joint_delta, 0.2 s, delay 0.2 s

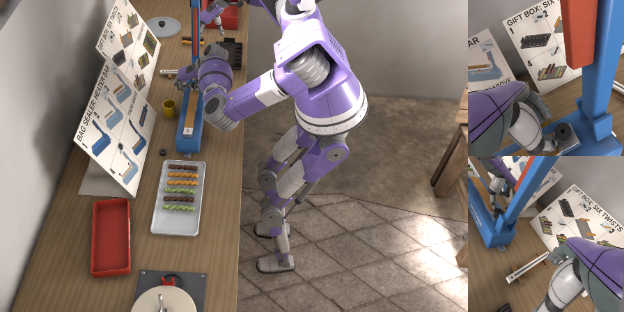R joints -18 50 42 110 81 -67 -36, 318 -452 918, 0 0 -100, 91 42 0, 96, tips 15 -12 123, 21 106 124, 4 106 125, -13 107 122. L joints 66 -2 -86 93 11 -85 90, 394 -188 862, -1 -17 -99, -100 7 0, 30, tips 15 -24 124, 24 -69 125, 6 -69 126, -10 -40 66. Torso joints 482. Base. Camera 305 1246 2032, -5 -68 -74, -100 3 4

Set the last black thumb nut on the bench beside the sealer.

R500500499503497501503500 L484454473496480467532499t502499500i500500500m500500500r500500500 B500500500
